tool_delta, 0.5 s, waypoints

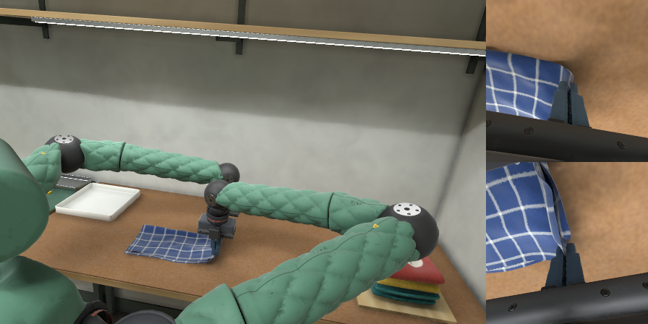R -42 636 879, -1 100 7, 99 2 -15, 2. L -30 637 998, -3 100 -6, 99 2 -16, 2. Base. Camera 680, 3 35 94, 100 -7 0

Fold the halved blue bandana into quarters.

R501467475491500499498 L496465460491500500498 B500500500
